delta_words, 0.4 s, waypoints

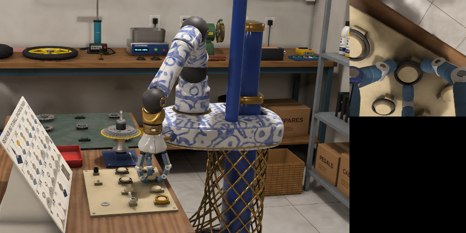R -47 671 1584, 0 100 0, 23 0 -97, 39, tips 0 -26 146, 24 15 147, -24 14 147. Base. Camera 689, 1 28 96, 100 -4 0

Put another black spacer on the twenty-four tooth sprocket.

R left 2 up 22 away 3 cw 1 close 15t500501499i496497498m503498499 B500500500
